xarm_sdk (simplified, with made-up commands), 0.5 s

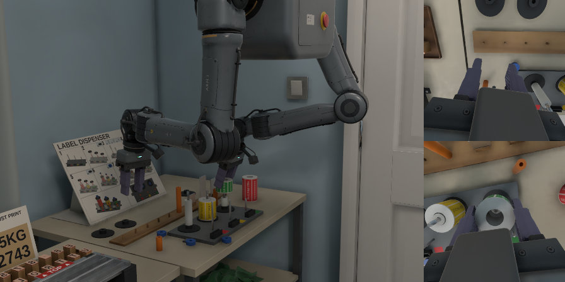R 313 -217 892, 35 0 -94, 0 -100 0, 56. L 425 133 939, 14 0 -99, -17 -98 -3, 40. Base. Camera -547 1247 1347, 52 -84 -18, -85 -52 -2
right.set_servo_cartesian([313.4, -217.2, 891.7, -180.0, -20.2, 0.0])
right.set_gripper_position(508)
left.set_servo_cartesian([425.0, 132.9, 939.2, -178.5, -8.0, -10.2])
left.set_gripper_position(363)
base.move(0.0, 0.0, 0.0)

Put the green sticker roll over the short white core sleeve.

right.set_servo_cartesian([313.0, -217.1, 871.4, -179.9, -20.3, -0.1])
right.set_gripper_position(419)
left.set_servo_cartesian([424.7, 132.7, 939.1, -178.6, -8.0, -10.2])
